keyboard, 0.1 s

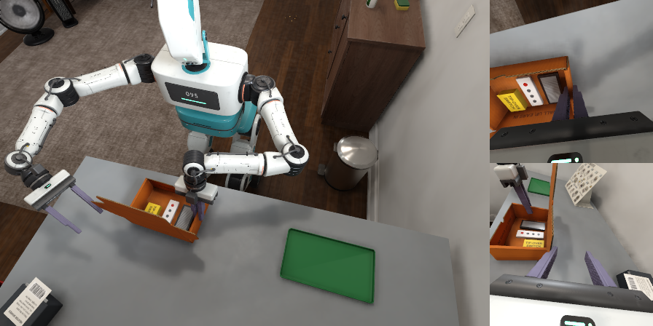R -523 785 241, 66 55 -51, -51 -16 -84, 70. L -189 878 282, -10 95 -29, 95 0 -31, 9. Base. Camera 934, -2 87 49, 100 3 0

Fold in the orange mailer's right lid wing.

R> d11 f1 w11 i1 q2 L> x8
